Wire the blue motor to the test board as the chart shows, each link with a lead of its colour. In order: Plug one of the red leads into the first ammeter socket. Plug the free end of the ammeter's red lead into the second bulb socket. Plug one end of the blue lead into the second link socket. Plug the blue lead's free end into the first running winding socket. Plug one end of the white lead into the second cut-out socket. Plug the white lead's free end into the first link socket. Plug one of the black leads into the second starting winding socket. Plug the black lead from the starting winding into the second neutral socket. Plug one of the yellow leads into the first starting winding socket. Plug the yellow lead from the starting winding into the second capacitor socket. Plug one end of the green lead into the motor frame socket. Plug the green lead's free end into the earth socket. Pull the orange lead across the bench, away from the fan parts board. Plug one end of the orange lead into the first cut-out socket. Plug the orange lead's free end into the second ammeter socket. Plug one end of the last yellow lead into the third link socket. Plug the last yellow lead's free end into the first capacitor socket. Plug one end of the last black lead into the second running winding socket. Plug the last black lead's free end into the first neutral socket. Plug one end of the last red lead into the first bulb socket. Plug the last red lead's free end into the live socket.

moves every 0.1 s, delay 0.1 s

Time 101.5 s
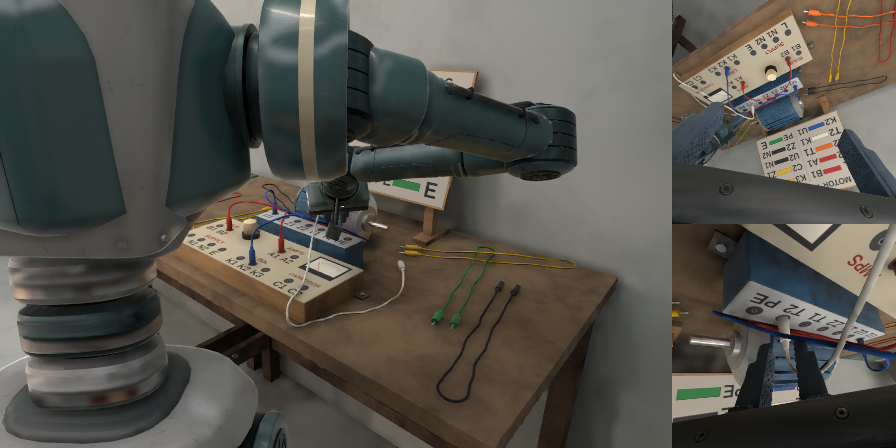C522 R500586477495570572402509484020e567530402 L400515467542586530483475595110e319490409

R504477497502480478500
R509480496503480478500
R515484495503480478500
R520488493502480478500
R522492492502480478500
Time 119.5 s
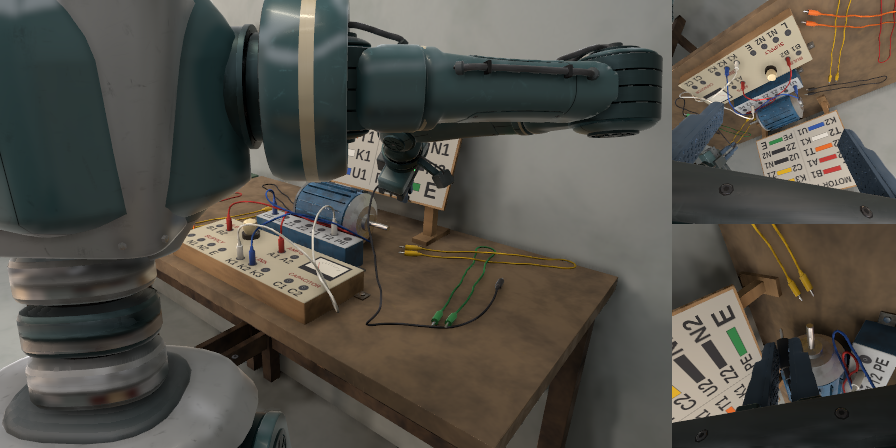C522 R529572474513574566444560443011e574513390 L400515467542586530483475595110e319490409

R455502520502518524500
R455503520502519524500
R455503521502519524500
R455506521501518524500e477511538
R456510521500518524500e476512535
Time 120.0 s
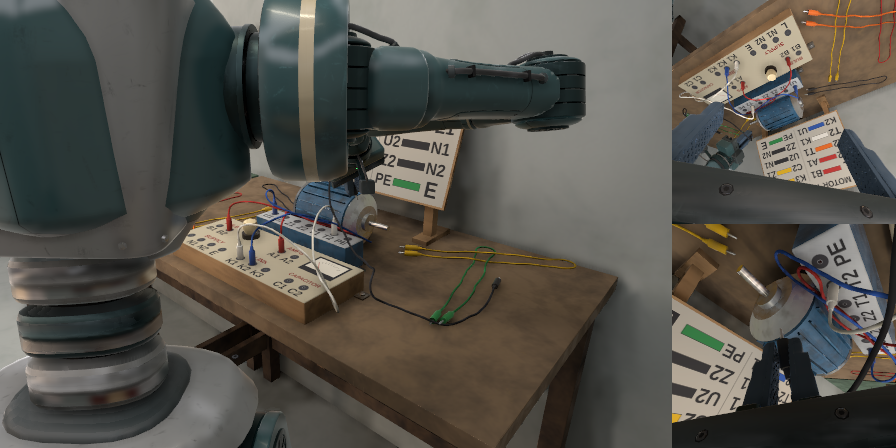C522 R507573484504575566411532468011e567517408 L400515467542586530483475595110e319490409

R460517521500516520500
R465524519499512515500
R475527514500507509500
R486527509
R494521505
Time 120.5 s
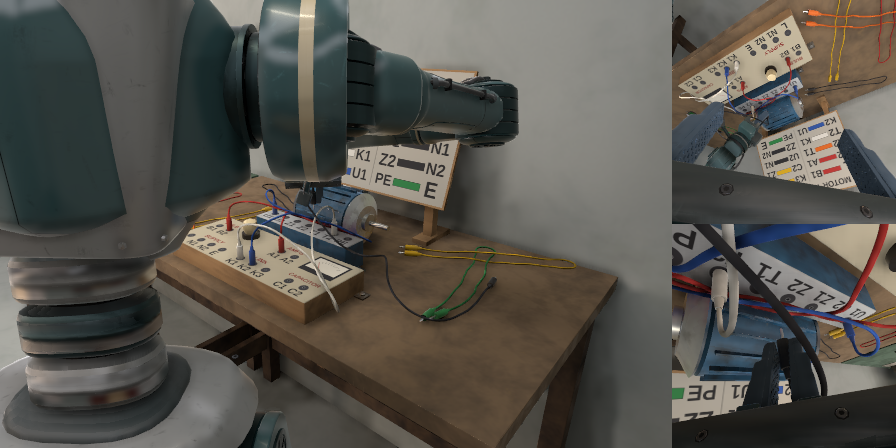C522 R487584494497576565400502493011e554526423 L400515467542586530483475595110e319490409

R498514503
R500507501
R500503500
hold
hold
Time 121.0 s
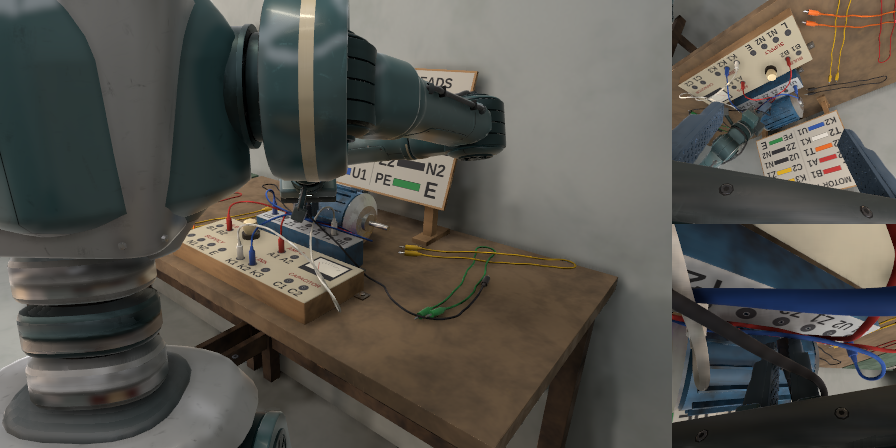C522 R485591496496576565400501493011e551530425 L400515467542586530483475595110e319490409

hold
hold
hold
hold
hold
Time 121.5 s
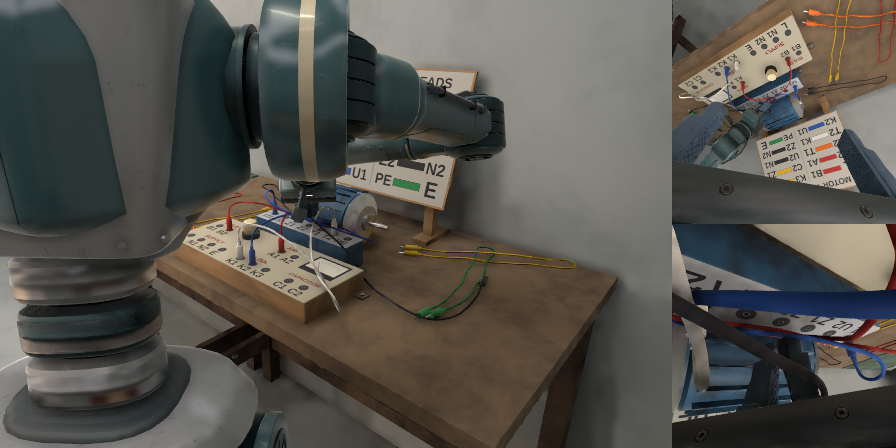C522 R485591496496576565400501493011e551530425 L400515467542586530483475595110e319490409

hold
hold
hold
hold
hold
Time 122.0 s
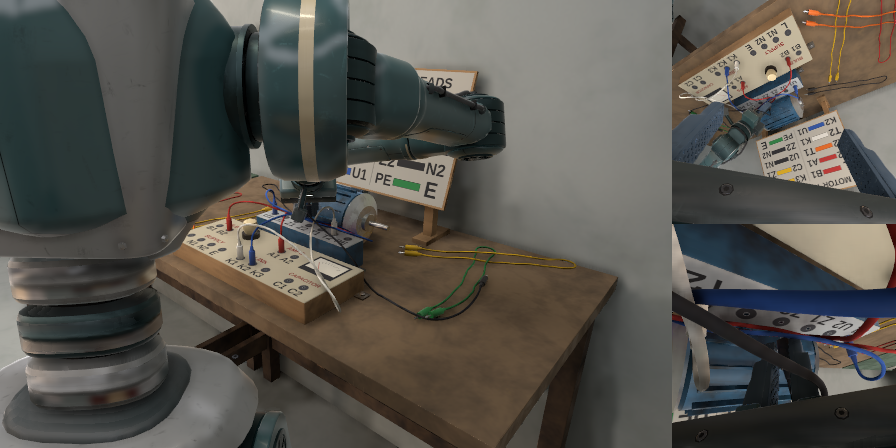C522 R485591496496576565400501493011e551530425 L400515467542586530483475595110e319490409

hold
R500502500500500501500
R500503500
R500504500
R500504500
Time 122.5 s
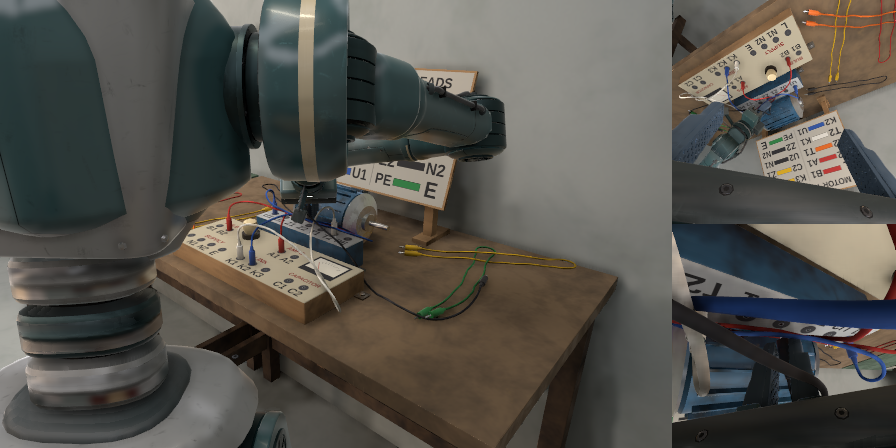C522 R485592496496576565400500493011e551531424 L400515467542586530483475595110e319490409

R500505500
R500506500
hold
hold
hold
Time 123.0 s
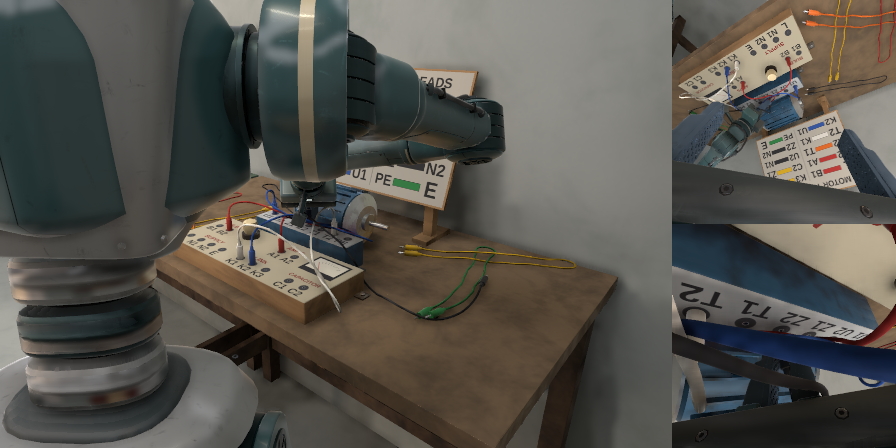C522 R485593496496576565400500493011e551532424 L400515467542586530483474595110e319490409

hold
R501505500
R501509500e498500502
R501512500
R501514500
R501515500
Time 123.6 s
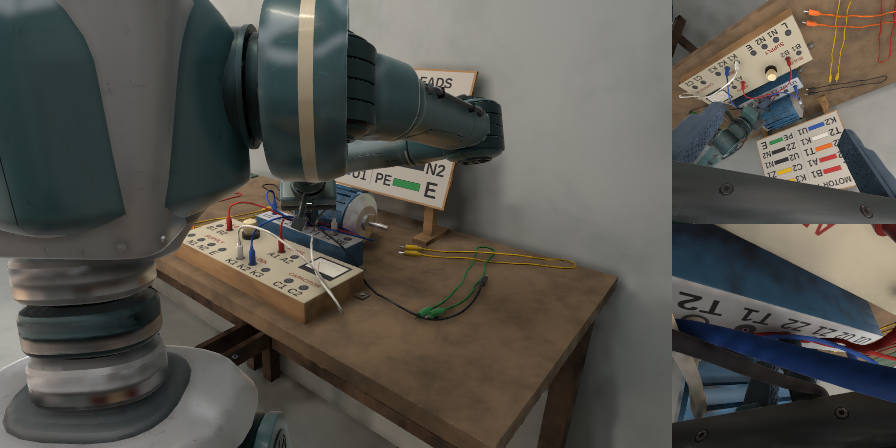C522 R485595496496575566400500493011e550532424 L400515467542586530483474595110e319490409

R501517500
R501517500
hold
R501509500
R501505500
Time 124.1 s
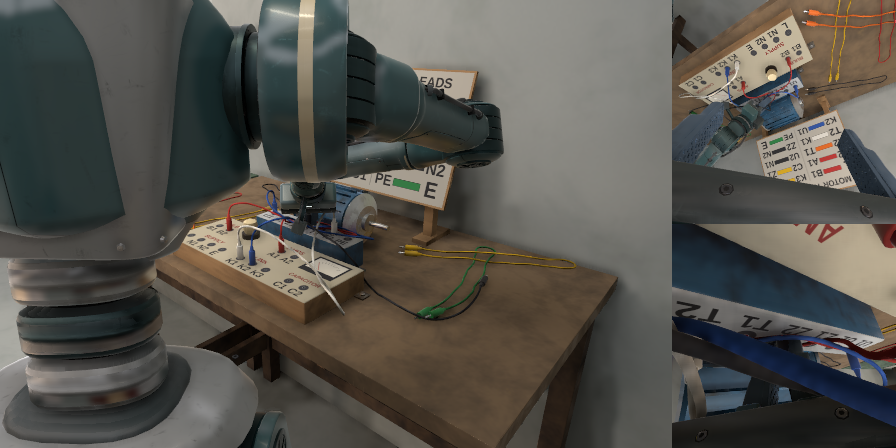C522 R485596496496574567400500493011e550533424 L400515466542585530483474595110e319490409

R501502500
R501501500
hold
hold
R501500500499500500510
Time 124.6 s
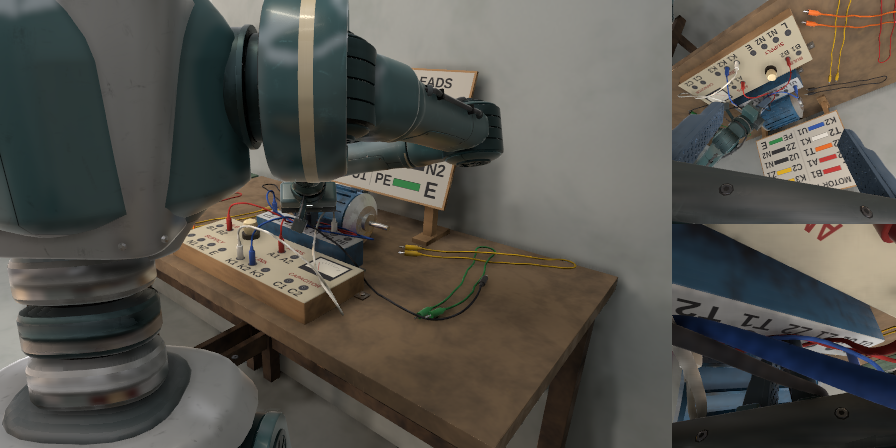C522 R485596496495576565400500493011e550532425 L400515467542586530483475595110e319491409

R501500499499500500509
hold
R499501500
R499498498
R500494494
R501485489
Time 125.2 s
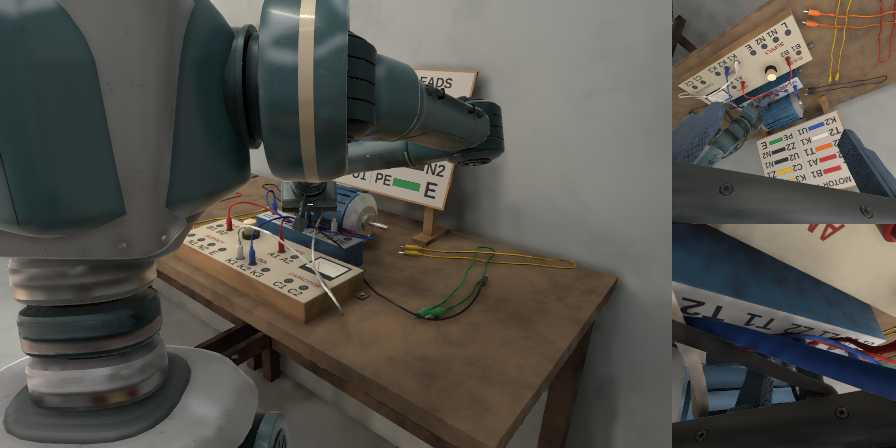C522 R485596495495576565400500493020e551532424 L400515467542586530483475595110e319490409

R501475482
R502467481500498497500e511481495
R503461485501494493500
R512465488501489487500
R526475486501484481500
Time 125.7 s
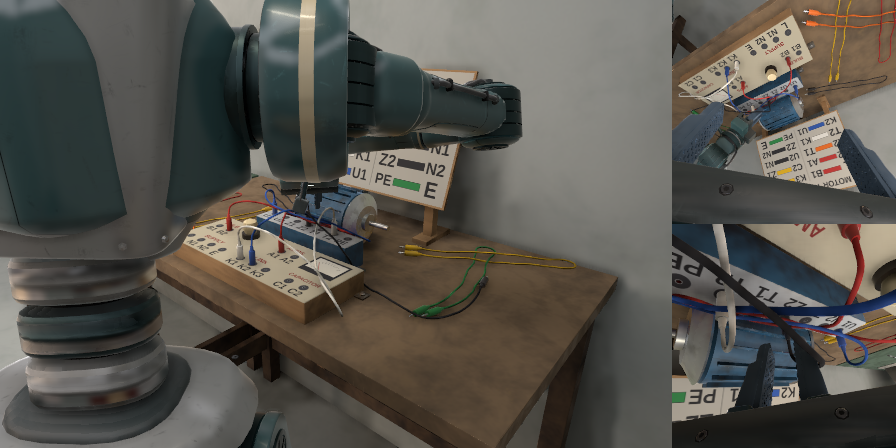C522 R486581487496576565401505489020e556524422 L400515467542586530483475595110e319490409

R536485482500482477500
R539491481500481476500
R540495481500480477500
R540497480499480476500
R540498480499481476500
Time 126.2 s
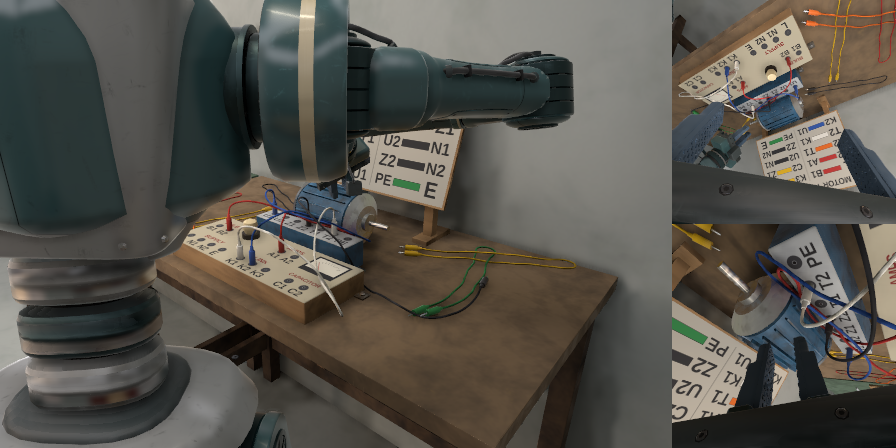C522 R505573478504575566420542458020e567516407 L400515467542586530483475595110e319491409

R540499481498481476500
R540499481497481476500
R540499480497481476500
R539499481497481476500
R539499481496481476500
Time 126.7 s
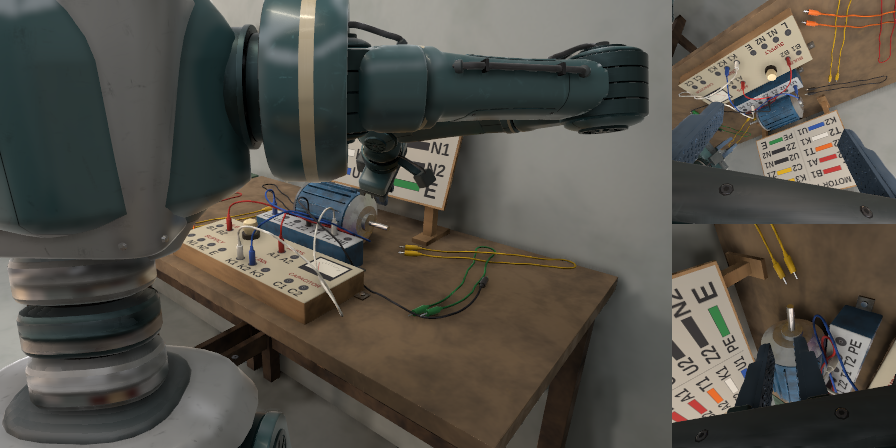C522 R529572467514573567470568433020e576513380 L400515467542586530483475595110e319491409

R539499481495481476500
R539500480495482476500
R538502481495482475500e496500459
R537505482494482475500e495500463
R536511483493482476500e494499470
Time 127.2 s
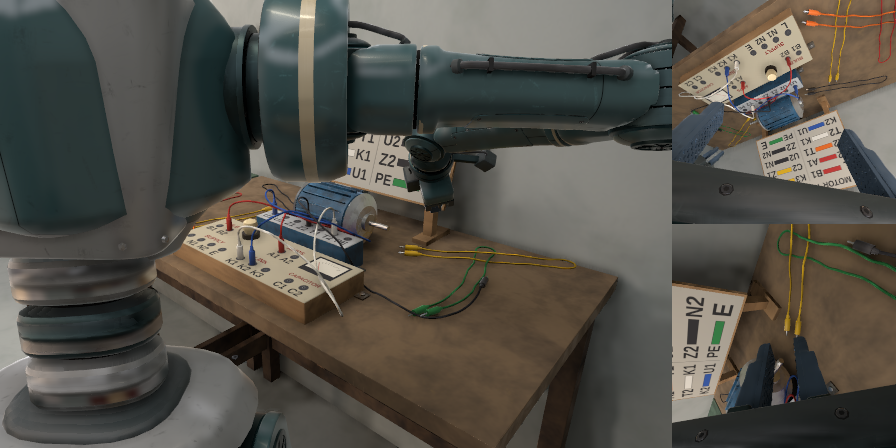C522 R548572458521571568520564426020e577512361 L400515467542586530483475595110e319491409

R535517484493482476500
R530525486493482476500
R525531490492482476500
R519536494491483476500
R513538497491483476500
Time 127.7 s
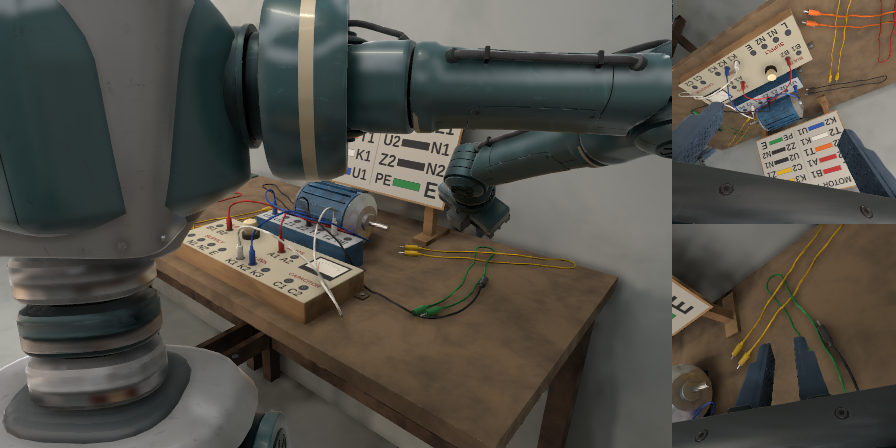C522 R565582450529568567568535435020e575510351 L400515467542586530483475595110e319490409

R508535499492485479500
R504530500494489484500
R502523501496493490500
R501515501
R500508500
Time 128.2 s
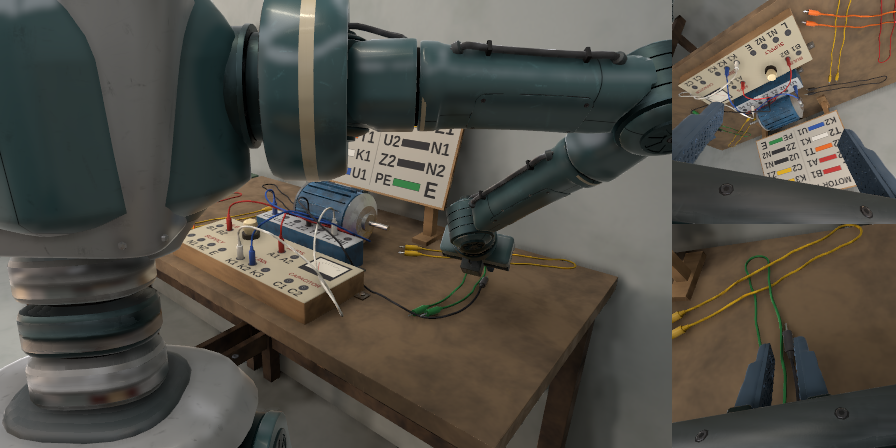C522 R569600449536565567588501453020e577513365 L400515467542586530483475595110e319490409

hold
R500500500
hold
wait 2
R504501507500501499500
R508503513500503499500
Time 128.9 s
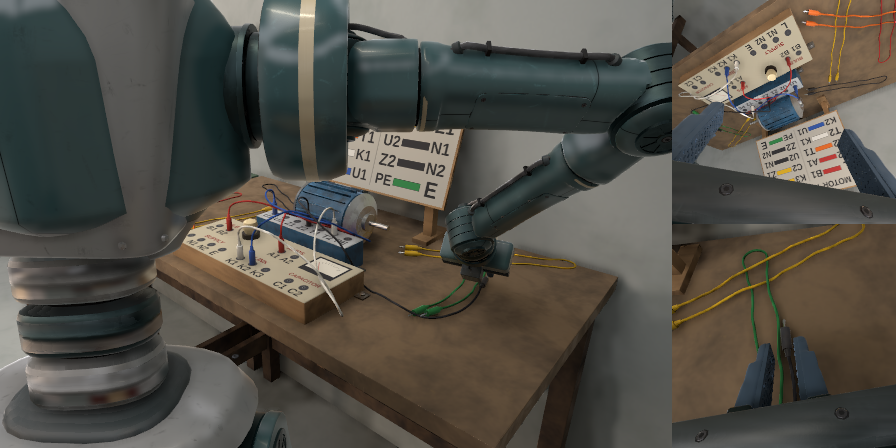C522 R570602449536565567588500453020e577513366 L400515467542586530483475595110e319490409

R510510516500503499500
R509516515500503499500
R505518509
R501516503
R500512500
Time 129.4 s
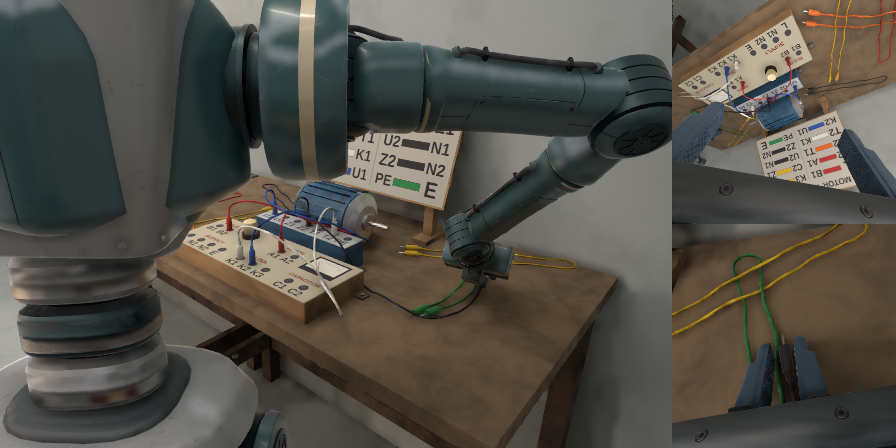C522 R574608456540564565586499449020e577516377 L400515467542586530483475595110e319490409

R500509499
hold
hold
hold
hold
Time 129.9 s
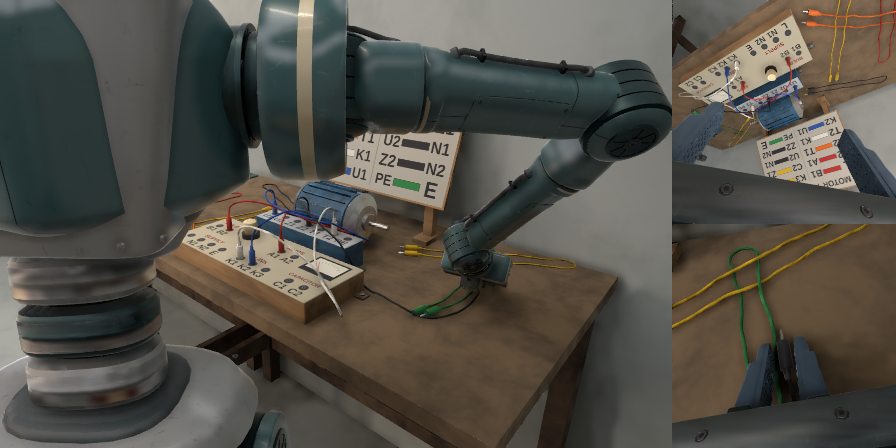C522 R573610456540563566586499449020e576518379 L400515467542586530483474595110e319490409

R501505500499500501480
hold
hold
R503505498
R503501498
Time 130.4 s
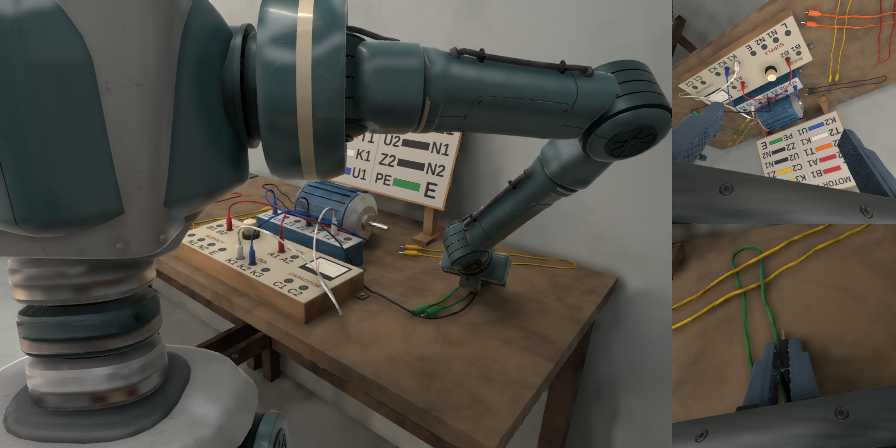C522 R573610457539564567586500449011e576518379 L400515467542585530483475595110e319490409

R503494498
R501481499499502501500
R498465500502506505500
R495456500506512510500
R492453501509517515500
